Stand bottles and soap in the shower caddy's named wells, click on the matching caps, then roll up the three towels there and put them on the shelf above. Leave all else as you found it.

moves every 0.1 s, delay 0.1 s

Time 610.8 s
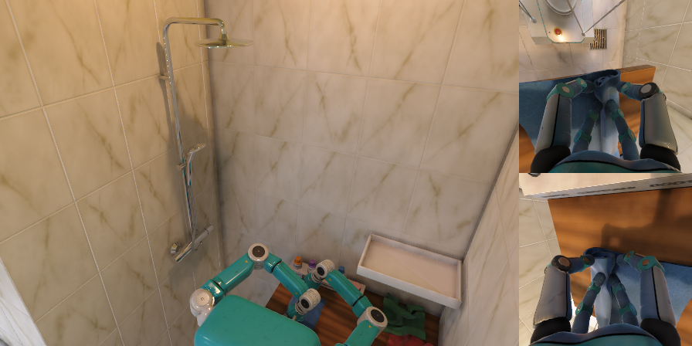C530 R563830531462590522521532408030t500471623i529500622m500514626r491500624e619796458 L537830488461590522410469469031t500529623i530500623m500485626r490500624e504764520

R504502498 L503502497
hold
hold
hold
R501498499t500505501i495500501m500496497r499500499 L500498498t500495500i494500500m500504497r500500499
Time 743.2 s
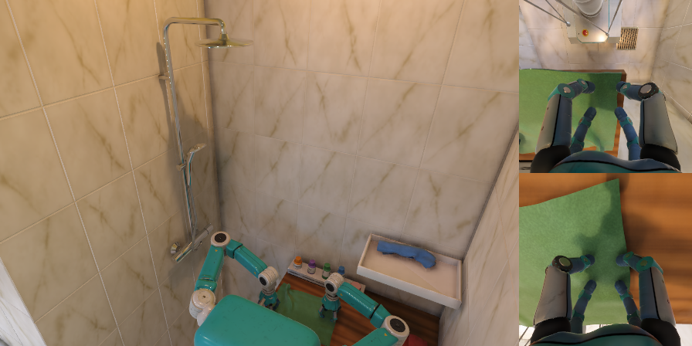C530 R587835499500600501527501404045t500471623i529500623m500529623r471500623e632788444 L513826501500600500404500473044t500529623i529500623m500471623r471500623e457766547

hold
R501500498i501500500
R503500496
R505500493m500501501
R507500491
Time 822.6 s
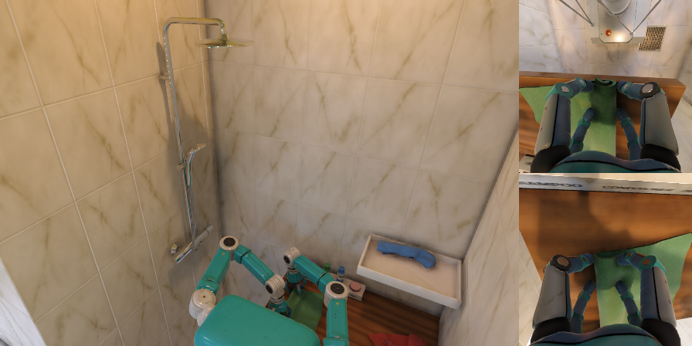C530 R552834537514599493527489404048t500469623i531500623m500531623r469500623e583780480 L527835493514599492405511472048t500531623i531500623m500469623r469500623e467771545

Ri500500501
Lm500500501
Rm500501501
Lm500499501
Ri501500500 Lm500503501r503500501
hold
Lm500503501r503500501
Lm500503501r503500501
Ri502500501 Lm500503501r503500501
Lr503500501
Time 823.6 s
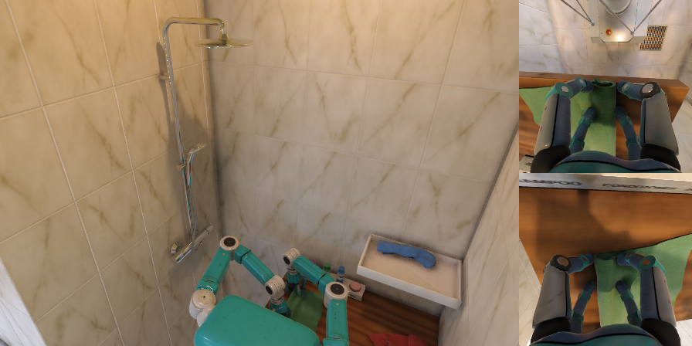C530 R552834537514599493527489404048t500469623i531500623m500531623r469500623e583780480 L527835493514599493405512472046t500531623i531500623m500471625r473500626e467771545

Lm500504501r503500501
Rm500501501 Lr504500501
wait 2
Lm500504501r504500500
Ri501500500 Lr504500500
Rm500502501 Lr505500500
Rm500496501r504500501 Lr505500499
Lm500504501r506500499
Rm500496501r504500501 Lr506500499
Rm500496501r504500501 Lr506500499
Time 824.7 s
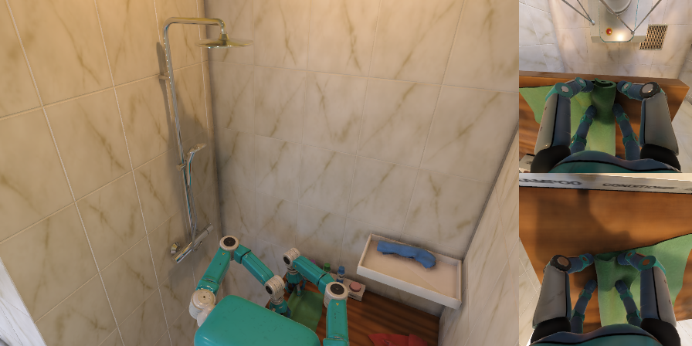C530 R552834537514599493527489404047t500469623i531500623m500530624r472500624e583780480 L527834493515599493405512472045t500531623i531500623m500472627r477500627e467771545

Rm500496501r504500501 Lm500506499r506500498
Rr504500501 Lm500506499r507500498
Rm500496501r504500501
Rr504500501
Rm500496501r504500500 Lr506500498
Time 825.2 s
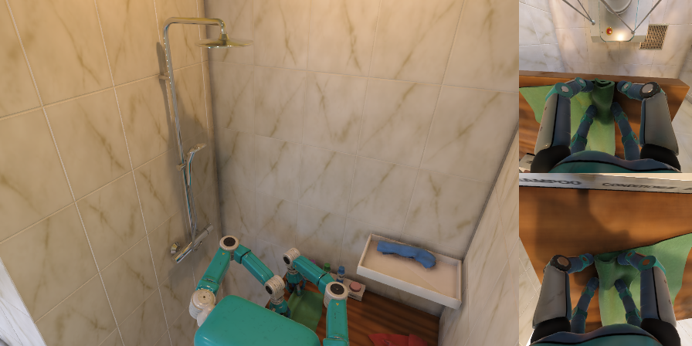C530 R552834537514599492527489404046t500469623i532500623m500529626r477500626e583780480 L528834493515599493405512472045t500531623i531500623m500473627r481500626e467771545

Rr504500500
Rm500496501r505500500
Rr505500500
Rm500495500r506500499
Rm500494500r507500498
Rr507500498
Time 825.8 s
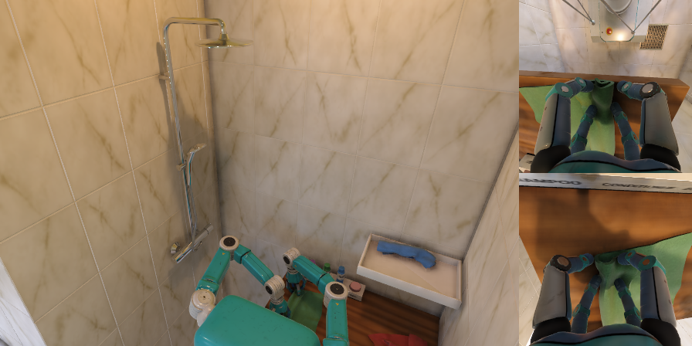C530 R552833537514599492527489404046t500469623i532500623m500528627r484500626e583780480 L528834493515599493405512472045t500531623i531500623m500473627r481500626e467771545

R500502500r507500498 L499502499
Rm500493499r507500498
R500502500r507500497
Rm500493499 L499501499
R500502500m500493499
R500501500m500493499
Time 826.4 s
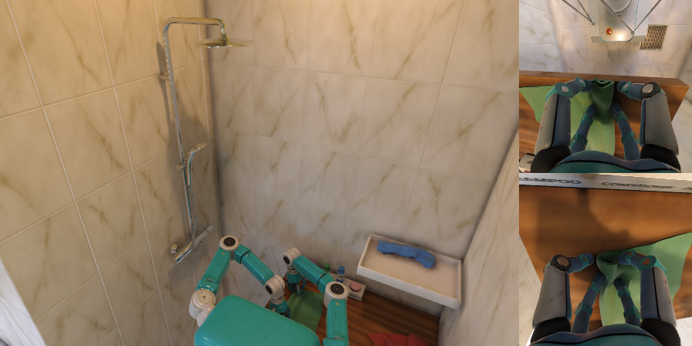C530 R552833536514599492527489404045t500469623i532500623m500527628r491500623e583780480 L528834493515599493405512472044t500531623i531500623m500473627r481500626e467770545

L499501500r506500499
R499501500m500492499
Rr503500499 Lm500506499
L499501499500500501500r507500498
Rm500492498 Lr507500497
Rm500491498 Lr508500497
hold
R499500500 L498500500
R499499501501500501500 L497499500500500502500r506500498
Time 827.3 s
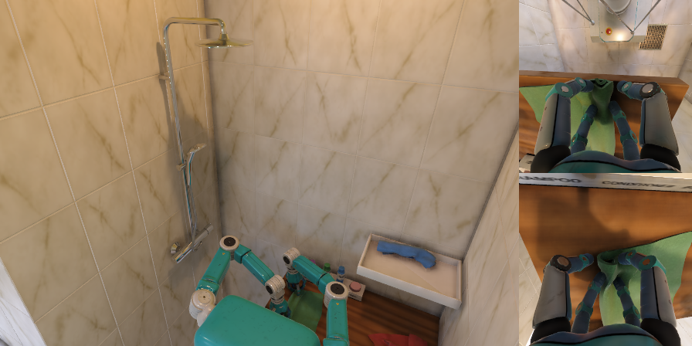C530 R552833536514599492527489404044t500469623i532500623m500526628r492500623e583780480 L528834493514599493405512473044t500531623i531500623m500473627r485500625e467770545

R498498501 L497498500r506500498
R498498501501500501500m500492498 L497497499r506500498
R498497501501500501500m500492498 L497497499500500501500m500506499r506500498
Rm500492498 Lr506500497
Rm500492498 L499499499500500501500r506500497
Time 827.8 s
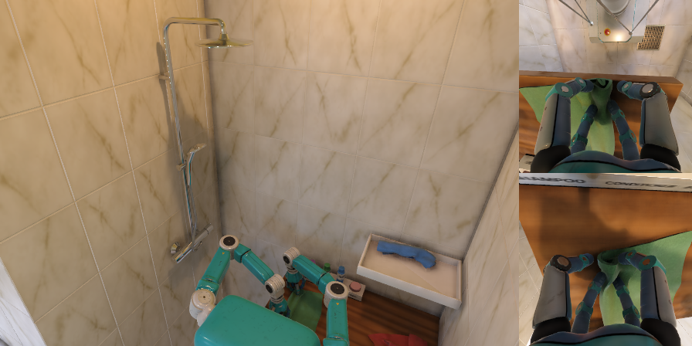C530 R551832537513599493527490404042t500469623i532500623m500524628r492500623e583779480 L527833494513599493404511473044t500531623i531500623m500473627r489500624e467769545

Rm500492498 L499499499m500507499r506500498
Rm500492498
Rm500492498
R499499501 L498499500m500508498
R497499502501500501500m500492498 L496499501501500501500m500508498
R494498504m500491498 L494499503
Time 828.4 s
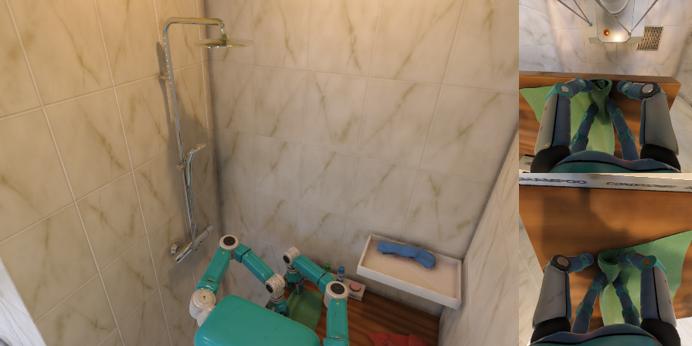C530 R551832537512599493527490404041t500469623i532500623m500523627r493500623e583779480 L526833494512599493404510473042t500531623i531500623m500475628r492500624e467769545

R492498505501500501500 L491499505501500501500
R490498507501500501500m500491497 L489499507500500502500m500508498
R489498507501500501500m500491497 L489498507500500502500
R492496506502500503500m500491497 L492496505501500503500
R496492503503500505500 L497492502503500504500
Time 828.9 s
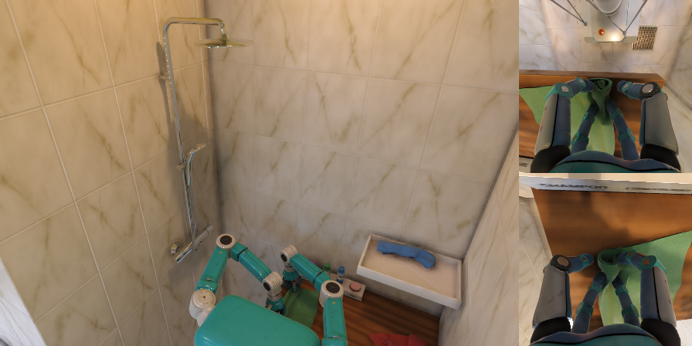C530 R546832540510599494527492404039t500469623i532500623m500522627r493500623e578779481 L522832497509599494404508473041t500531623i531500623m500476627r493500623e462768546

R502490499504500506500 L503490499504500506500m500508498
R507489496504500506500m500491497 L507490495504500507500
R509491495504500507500 L509492494504500507500m500508498
R510493494504500507500 L510493493504500507500
R511494493504500508500 L511494493504500507500
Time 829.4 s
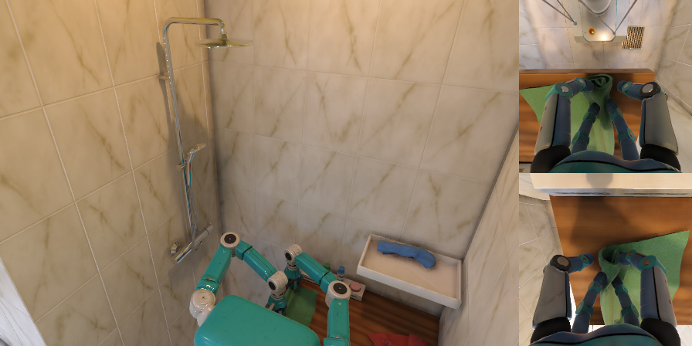C530 R548828540499600502527502404038t500469623i532500623m500520627r493500623e590779478 L524828497498600501404498473038t500531623i531500623m500479627r493500623e473763542

R512494493504500508500 L511495492504500507500m500508497
R512495493503500507500 L511496492504500507500m500508497
R511497493503500507500 L511498492503500507500
R511498493503500507500 L511499493503500506500
R512499493504500506500 L512499492504500506500
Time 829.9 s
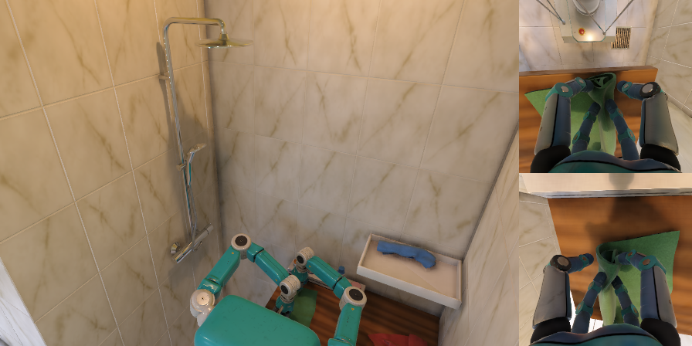C530 R554826536485599508526512404038t500469623i532500623m500520627r493500623e603782472 L530827493485599508405488472037t500531623i531500623m500480627r493500623e486761535

R512500494504500506500 L511500492504500506500
R511501493503500505500 L511501492503500505500
R511502494502500505500 L510503493502500504500
R511502494502500505500 L510503493503500504500
R511503494503500505500 L511504493503500505500
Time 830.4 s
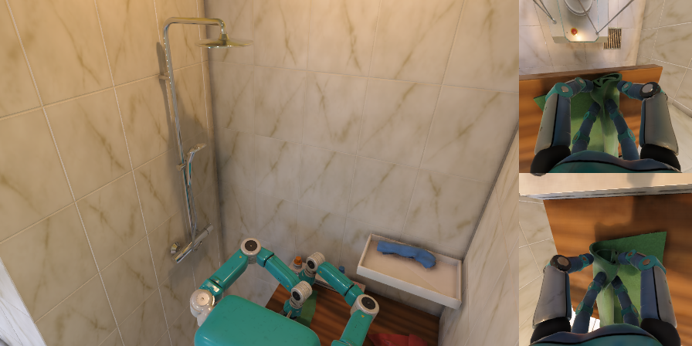C530 R560827533475596514525520405038t500469623i532500623m500520627r492500623e613787466 L536828490475596514406480471037t500531623i531500623m500480627r493500623e496761527

R510504494503500504500 L510504493502500505500
R510506494502500504500 L509505493502500504500
R509506495502500504500 L509506494502500503500
R508505496502500504500 L508506494502500503500
R506504497502500503500 L506505496502500502500
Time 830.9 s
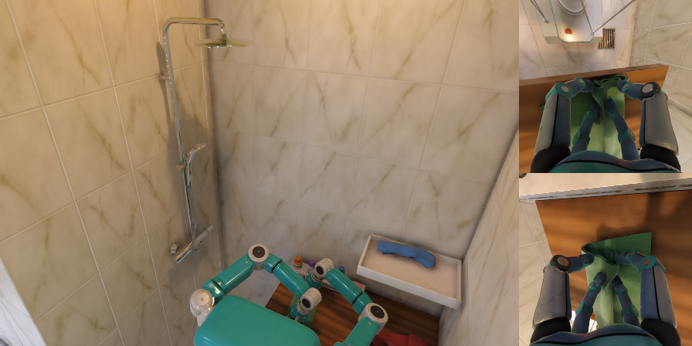C530 R565831530467593519522527406038t500469623i532500623m500520627r492500624e620792459 L541831487467593518408473470037t500531623i531500623m500480627r492500624e504764520

R503502498 L503503497501500501500
hold
R500499499
hold
hold
R502499499499500498500t500499500m500514495r474500499 L501499498498500498500t500501500i501500500m500486495r474500499
